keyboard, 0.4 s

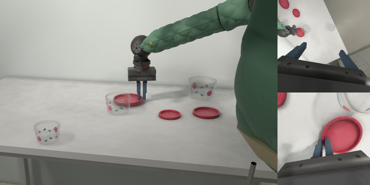R 11 462 1323, 0 100 0, -100 0 -7, 10. L -237 -52 1060, 0 100 0, -83 0 -56, 110. Camera 1234, 0 32 95, 100 0 0

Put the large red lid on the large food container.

R> d15 r78 w4 x10
